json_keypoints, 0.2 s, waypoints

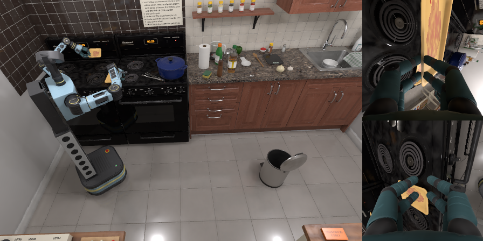R 535 146 1032, 40 47 -79, -50 -61 -62, 16, tips 18 -16 131, 19 16 131, -19 16 131, -19 -16 131. L 401 594 1125, 65 -24 -72, 68 -25 70, 0, tips 19 7 130, 19 -7 129, -19 -7 129, -19 8 130. Base. Camera 61 -1522 2035, 39 60 -70, 81 -59 -4
{"right": {"points": [487.6, 89.3, 1125.9, 544.3, 157.0, 1042.7, 526.6, 135.2, 1020.6], "thumb": [18.5, -15.8, 131.0], "index": [18.6, 16.1, 131.0], "middle": [-18.6, 15.7, 131.0], "ring": [-18.6, -16.0, 131.1]}, "left": {"points": [322.6, 622.2, 1211.3, 407.7, 591.2, 1132.0, 394.2, 596.1, 1118.1], "thumb": [18.9, 7.4, 129.6], "index": [18.6, -7.4, 129.3], "middle": [-18.6, -7.4, 129.0], "ring": [-18.6, 7.5, 129.7]}, "base": [0.0, 0.0, 0.000]}

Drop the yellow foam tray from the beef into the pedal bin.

{"right": {"points": [488.1, 87.8, 1125.8, 544.8, 155.5, 1042.6, 527.1, 133.8, 1020.6], "thumb": [18.5, -16.0, 131.4], "index": [18.6, 16.5, 131.2], "middle": [-18.6, 16.3, 131.6], "ring": [-18.6, -15.6, 131.7]}, "left": {"points": [323.2, 620.6, 1212.1, 408.4, 589.6, 1132.7, 394.6, 594.6, 1118.6], "thumb": [18.9, -10.3, 119.9], "index": [18.6, 18.5, 113.4], "middle": [-18.6, 17.4, 114.2], "ring": [-18.6, -19.1, 112.5]}, "base": [-43.6, 17.4, 0.044]}
